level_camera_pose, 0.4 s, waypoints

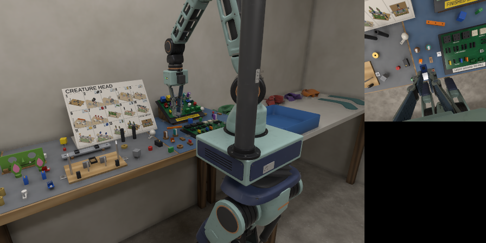R -33 286 986, -1 100 -1, 81 1 59, 16. Base. Camera 448, -1 33 94, 100 3 0
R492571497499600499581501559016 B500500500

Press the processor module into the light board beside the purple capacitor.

R510571516500600500539500592000
